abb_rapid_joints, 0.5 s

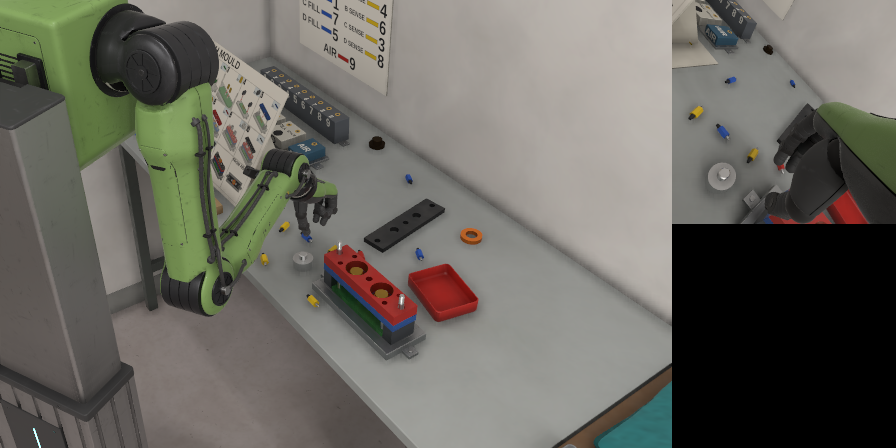R joints -11 6 116 -66 8, 423 -192 151, 2 -2 -100, 100 -9 2, 30, tips 15 24 124, 23 69 126, 6 69 125, -10 40 66. Torso joints 896. Base. Camera -667 -785 1085, 72 36 -60, 46 -89 2
MoveAbsJ [-11.3,5.9,115.6,-66.4,8.0], vmax, fine, tool0;
g_MoveTo 30.1;
Set_thumb [15.3,24.2,124.1];
Set_index [23.5,69.2,125.6];
Set_middle [6.3,69.4,125.3];
Set_ring [-10.1,40.3,65.9];
Set_torso [896.4];
Set_base [0.0,0.0,0.0];

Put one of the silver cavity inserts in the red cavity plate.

MoveAbsJ [-11.6,6.0,115.9,-66.4,8.1], vmax, fine, tool0;
g_MoveTo 30.3;
Set_thumb [15.5,23.8,124.1];
Set_index [23.5,69.4,125.6];
Set_middle [6.3,69.6,125.3];
Set_ring [-10.0,40.3,66.0];
Set_base [-15.5,-0.4,2.9];
